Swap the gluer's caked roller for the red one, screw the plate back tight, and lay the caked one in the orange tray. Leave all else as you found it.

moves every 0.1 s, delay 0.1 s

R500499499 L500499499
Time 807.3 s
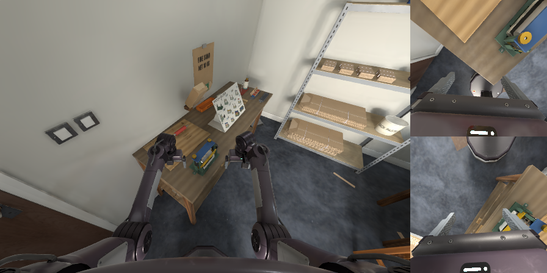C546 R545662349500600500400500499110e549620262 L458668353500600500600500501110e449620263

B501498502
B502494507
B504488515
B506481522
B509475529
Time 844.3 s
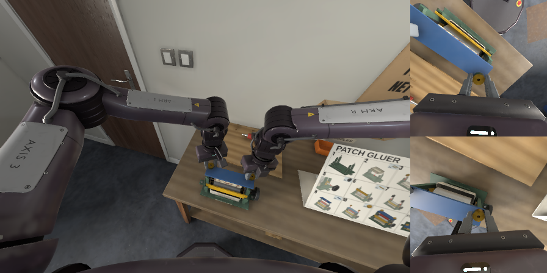C546 R548627316500600500597500523027e607524285 L507627329500600500407500463027e441532306

R499499499500442500500 L499499498500442500500e500503501
R499499499500442500500e500502501 L499499498500442499500e501501500
R499499499500442500500 L499499499500442499500e501497499
R499499499500442500500 L499499499500442499500e501500500
R499499499500441500500e500502501 L499499499500442499500e501501501
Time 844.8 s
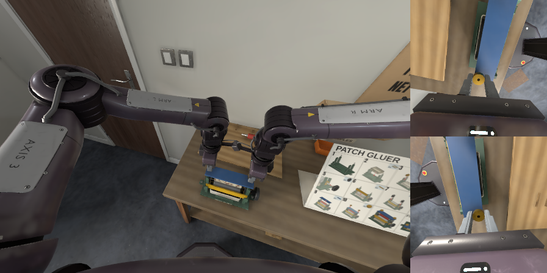C546 R548627316500600500522500597027e607525285 L507627329500600500491500400027e441532306

R499499499500441500500 L499499499500442499500e501500500
R500499499500442500500 L499499499500442500500e501503501
R500499499500446500510 L499499499500446500510
R499499499500467500509 L499499499500466499500
R499499499500489500500
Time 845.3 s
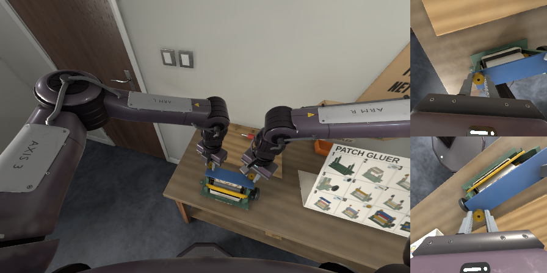C546 R548627316500600500427500568027e606523285 L507627329500600500581500442027e441534307

hold
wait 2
L499499498500500500500
hold
hold
R500499499500524500500 L499499499500525500500e505491498
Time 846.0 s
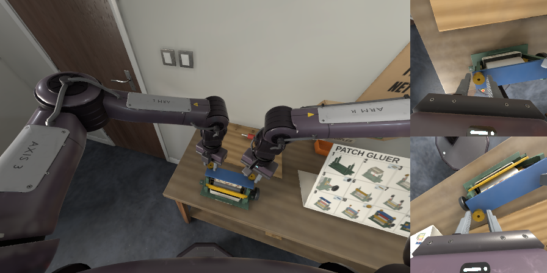C546 R548627316500600500425500566036e606523285 L507627329500600500584500445037e440535307

R499499499500549500500 L499500499500550500500
R499499499500558500500 L500499499500557500500
R499499499500558499500 L500499499500558500500e508485496
R499499499500558499500 L499499499500558500500
R499499498500558500500 L498499499501558500500e508483494
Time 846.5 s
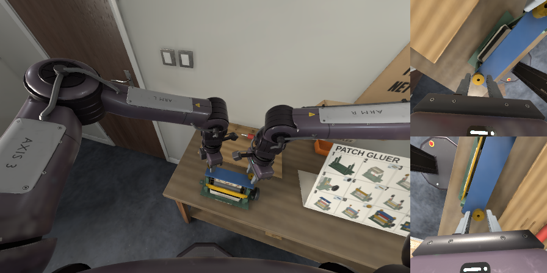C546 R548627316500600500496500600036e607527286 L507627329500600500517500402037e443528305

R499500498501558500500 L498500499501558500500
R499499499501558500500e501506501 L499499498500558500500
R499499499500558500500 L500499499500558500500
R499499499500558500500 L499499500500558500500e512484492
R499500499500558500500 L499500499500558500500
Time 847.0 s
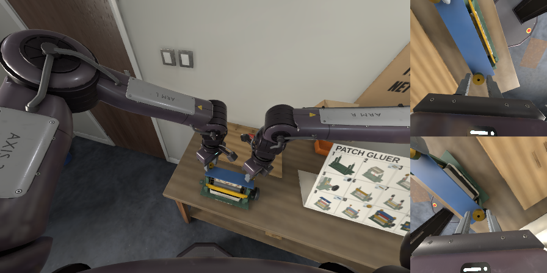C546 R548627316500600500588500548036e609531286 L507627329500600500419500441037e447519302

R499500499500558500500e500506502 L499499498500558500500
R499499499500558500500e497499502 L499499499500558500500
R499499499500558500500e497495501 L499499499500557499500e509492494
R499499499500558500500 L499500499500557499500e502499499
R499499499500558500500 L499500499500558500500e502501501
